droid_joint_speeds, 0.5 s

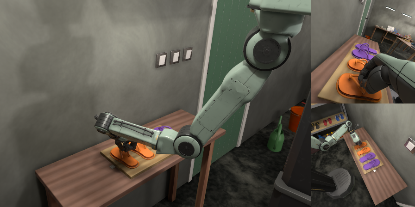R joints -18 20 75 -40 -104 124, 611 21 875, 26 -9 -96, -30 -95 1, 0, tips 19 54 145, 30 62 148, 8 66 148, -13 49 77. Torso joints 748. Camera -122 769 1616, 54 -73 -43, -79 -61 5

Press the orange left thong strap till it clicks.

[0.00, -0.02, 0.20, -0.03, -0.13, -0.11, 1.00, -0.002, -0.013, 0.005, 0.002, 0.006, 0.002, 0.000, 0.006, 0.002, 0.000, 0.001, -0.008, 0.000]
